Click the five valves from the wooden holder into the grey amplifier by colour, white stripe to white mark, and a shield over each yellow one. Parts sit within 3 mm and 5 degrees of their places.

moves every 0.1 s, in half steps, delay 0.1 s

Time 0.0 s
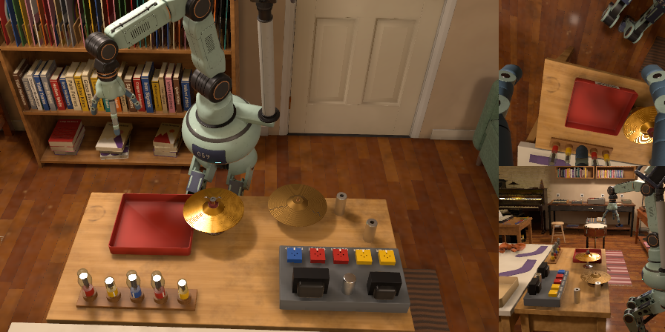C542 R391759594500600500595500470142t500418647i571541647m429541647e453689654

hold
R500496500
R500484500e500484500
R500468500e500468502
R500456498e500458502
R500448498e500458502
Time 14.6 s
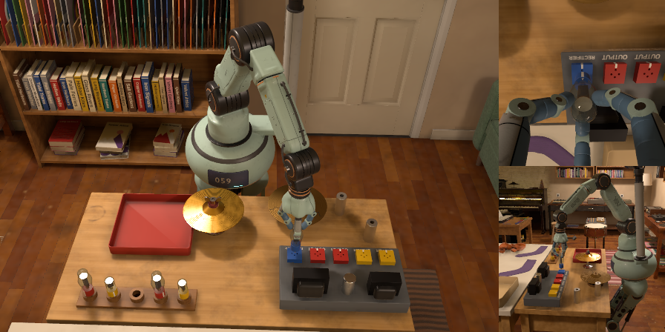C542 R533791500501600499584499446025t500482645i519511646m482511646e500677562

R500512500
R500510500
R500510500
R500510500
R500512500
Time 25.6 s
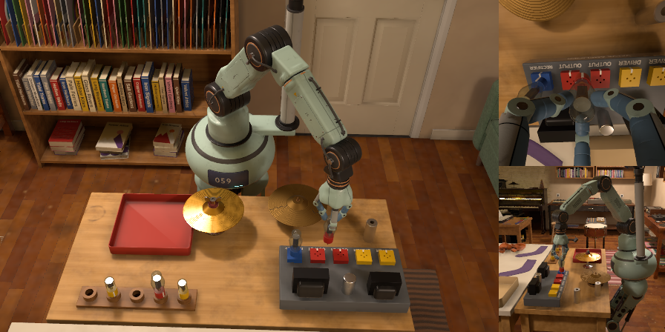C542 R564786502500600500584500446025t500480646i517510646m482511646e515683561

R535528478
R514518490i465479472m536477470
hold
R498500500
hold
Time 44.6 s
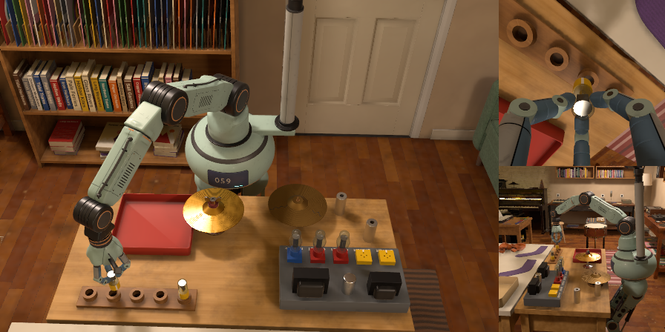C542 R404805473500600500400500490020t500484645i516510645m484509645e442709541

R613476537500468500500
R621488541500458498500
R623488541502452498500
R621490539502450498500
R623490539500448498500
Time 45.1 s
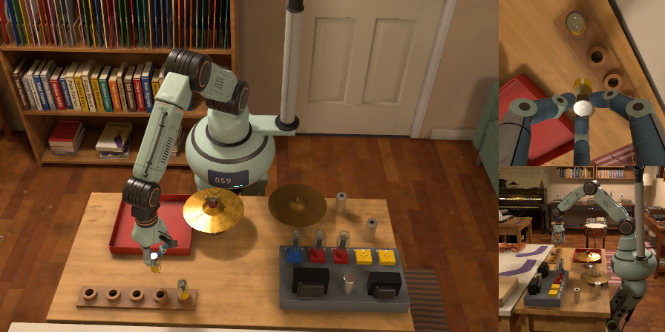C542 R435799483500600500410500456020t500484645i516510645m484509645e459688549

R625490541500448498500
R623490541502448500500
R623490539502448500500
R623490539500448498500
R623490539500448498500
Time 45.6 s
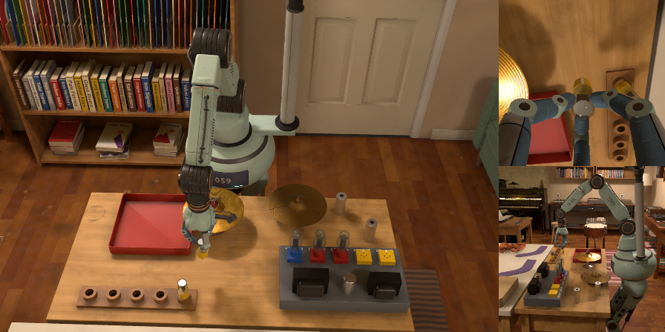C542 R472796496499600500446499416020t500484645i516510645m484509645e477676560

R621490539500450498500
R623490539502448498500
R621490539502450498500
R621490539500450498500
R623490539500448498500
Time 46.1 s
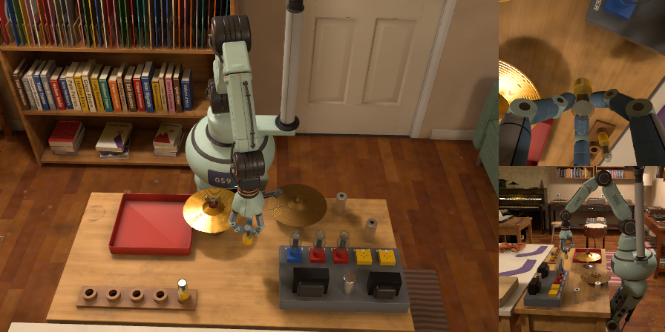C542 R502794505499600500486500401020t500484645i516510645m484509645e487672566

R623490539502448498500
R625490539502448498500
R621490539500448498500
R625490539500448498500
R624492533500450498500
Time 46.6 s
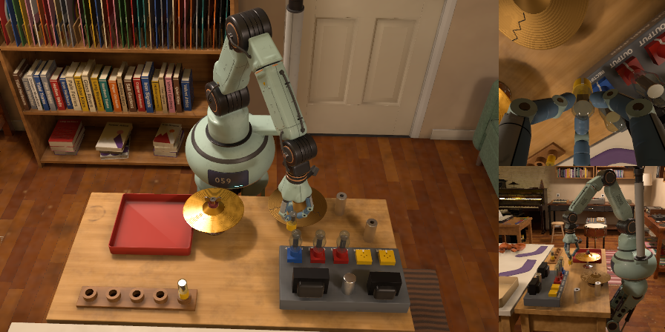C542 R539790518499600499540500408020t500484645i516510645m484509645e501672572

R624492523502450498500
R623494494502448498500
R617496463500450498500
R606500432500456498500
R597504418500462498500i466481473m535481473
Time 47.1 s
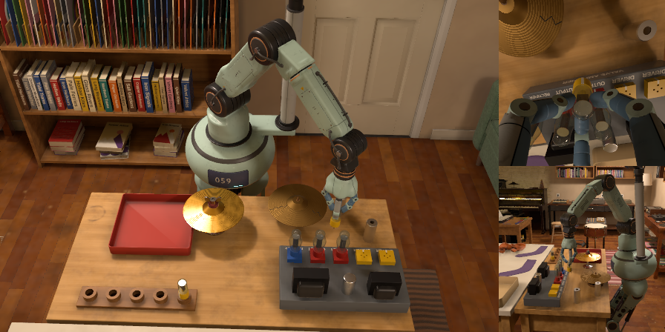C542 R570789513499600500576501435019t500484645i516510645m485509645e518682565

R587518416500472498500
R570534430500482498500
R543544455
R518542481498498498500
R503524494
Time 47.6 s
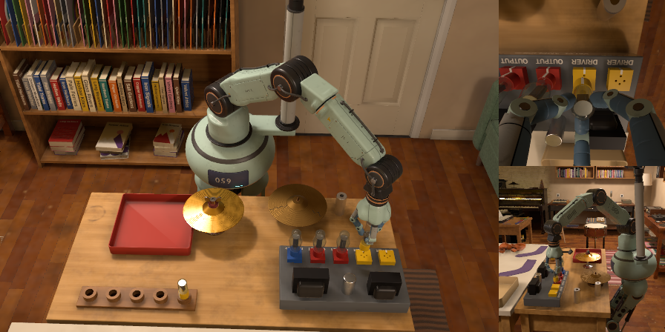C542 R586796499499600501586501448020t500484645i516510645m485509645e529699555

R498510500
hold
hold
hold
R498500500498502498500
R498502498498504498500
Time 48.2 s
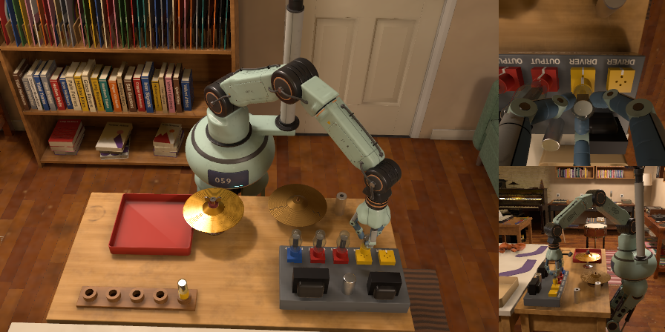C542 R586798499500600500585500448020t500484645i516510645m485509645e530700554

R498506498
R500510500
R500512500
R500512500
R500510500
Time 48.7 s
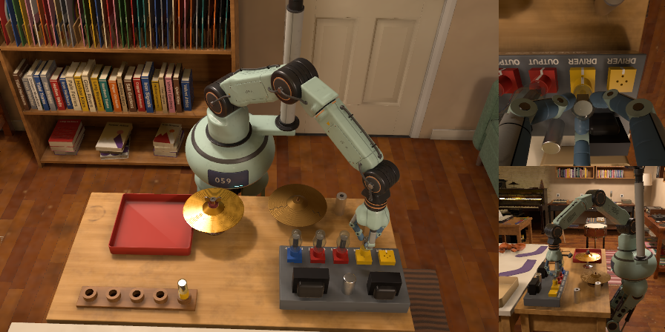C542 R586801498501600499585499447020t500484645i516510645m485509645e530700554

R500512500
R500516500
R500518500
R500516500
R498520500
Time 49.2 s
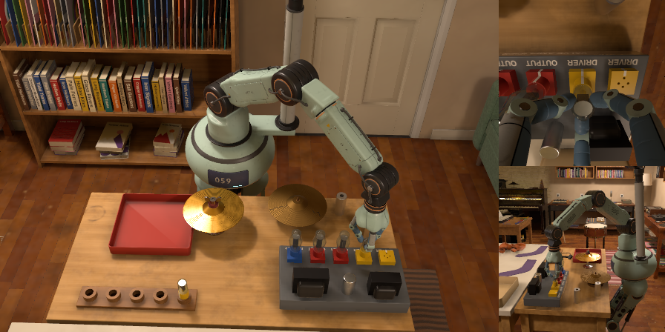C542 R586802498501600499585498447019t500484645i516510645m485509645e530701553

R498524500
R500528500
R500528500m535480471
R498528500
R498534500
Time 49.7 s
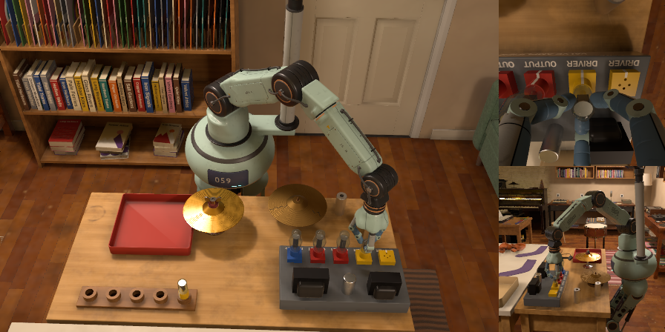C542 R586804499502600499585498447019t500484644i516510645m485509645e531702553

R500502498
Ri466480474m534480473
R500504498500500500500
hold
hold
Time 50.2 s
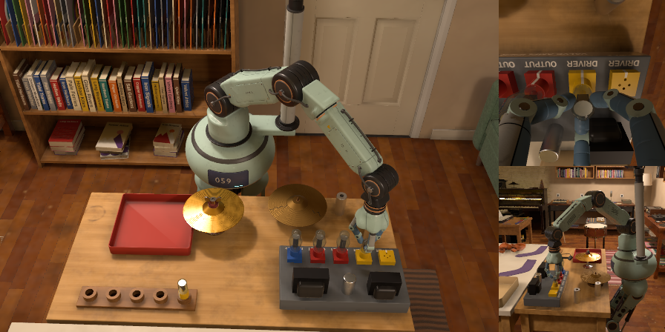C542 R586804499502600499584498447019t500484645i516510645m485509645e530702553

R500504498
Rt500517491i478487487m523487486
R498502500t500503499i496498499m504498499
Rt500498500i501501500m499501500
R498502500t500497500i503502500m497502500
R500498500t500492500i506503500m493504500
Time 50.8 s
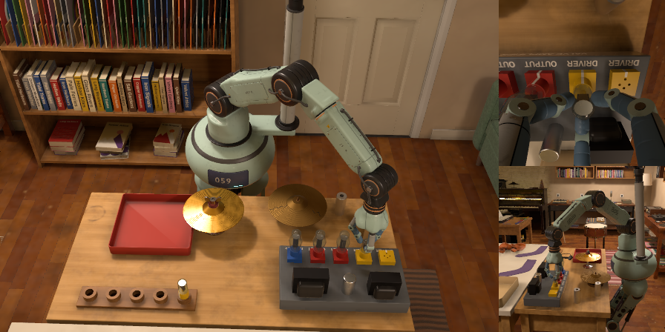C542 R586803499502600499585498447024t500481645i518511646m483510646e530701553

R500494500t500485501i512507500m487507500
R500482500t500488501i510505501m489506501
R498458500t500493501i506503501m494503501
R489432496500508500500
R465416491502528500500
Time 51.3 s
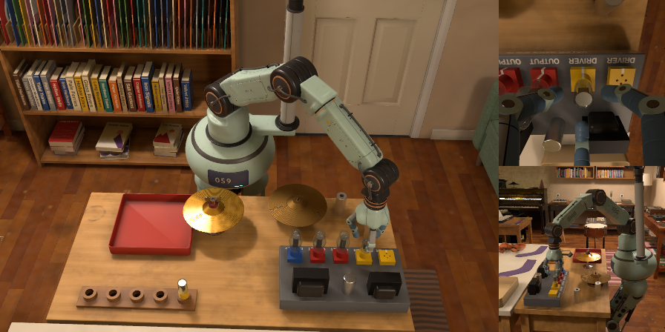C542 R585795498502600499583498445051t500467646i530517647m471517647e528697555

R439420487502546500500t500499500
R426450484500558502500
R424482484500564502500
R426500484502568500500
R426506484502568500500
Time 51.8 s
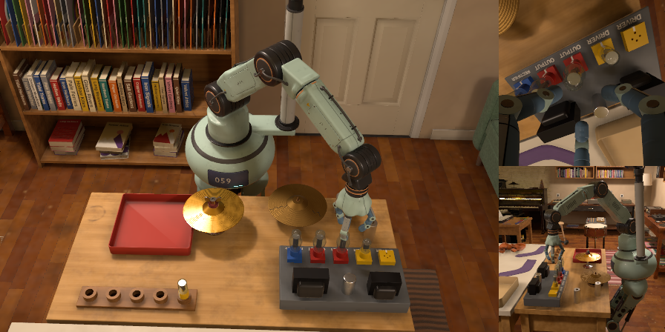C542 R566783494501600499543499410052t500466646i530517647m471517647e516687557

R426510484500568502500
R425510486500570502500
R426510484500568502500
R428510485500566500500
R430512485500568500500
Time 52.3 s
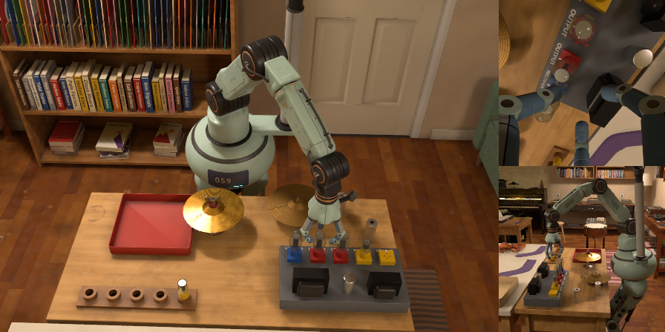C542 R546786490501600499481499402052t500466646i530517647m471517647e507683557

R428510485500568502500
R428510485500566502500
R428510485500566500500
R427512487502568500500
R430512485500568500500
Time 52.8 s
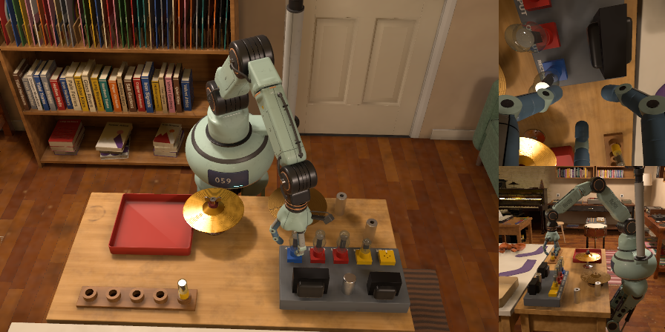C542 R526789486500600500425500434052t500466646i530517647m471517647e499682555

R430512485500568502500
R426510484500568502500
R426510484500566500500
R428510485500566500500
R430510485500568500500
